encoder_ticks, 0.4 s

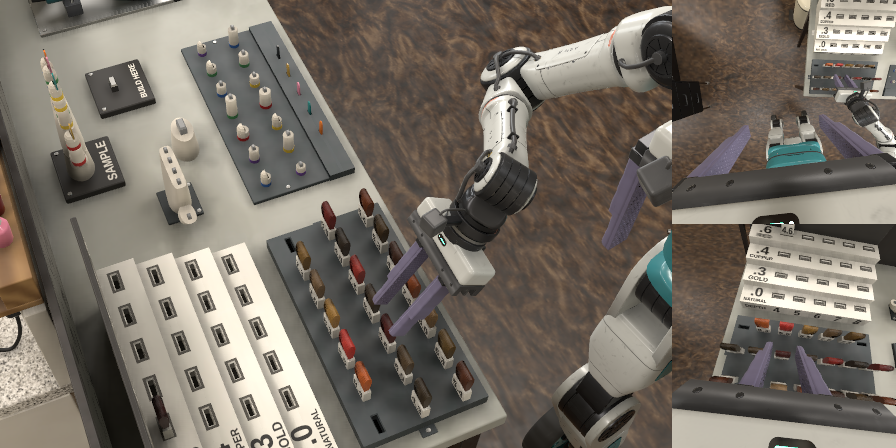R joints 6 45 -21 134 22 -94 51, 432 -287 887, 52 -10 -85, -18 -98 1, 43. L joints 145 8 -104 72 143 -103 64, 372 12 1297, 0 0 -100, 0 -100 0, 128. Torso joints 400. Camera 869 206 1991, -33 -48 -81, -83 56 1
2116,2557,1814,3575,2296,982,2625,43,3693,2141,869,2872,3672,879,2772,128,400

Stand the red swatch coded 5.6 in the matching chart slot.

2063,2546,1787,3521,2236,1072,2627,43,3693,2141,869,2872,3672,879,2772,128,400
